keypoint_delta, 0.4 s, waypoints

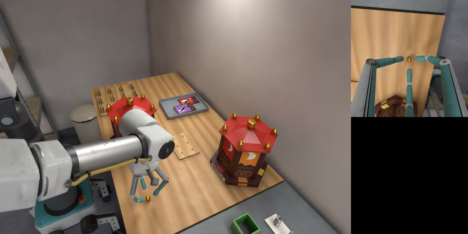R -86 624 372, 0 100 0, -100 0 3, 37, tips 0 -25 199, 22 13 199, -22 12 200. Camera 674, 1 63 78, 100 -1 0

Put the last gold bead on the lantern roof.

R501505501495500500504500500t500502500i498499500m502498500
